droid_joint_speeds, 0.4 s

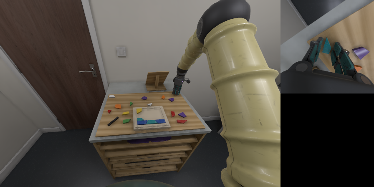R joints 132 0 -12 82 12 -52 115, 865 -329 37, 0 0 -100, -75 66 0, 36. Torso joints 525. Base. Camera 139 0 530, 82 1 -58, 1 -100 0

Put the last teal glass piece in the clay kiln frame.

[-0.02, 0.00, 0.00, -0.01, 0.00, 0.02, 0.00, 0.67, 0.000, 0.000, 0.000, 0.000]
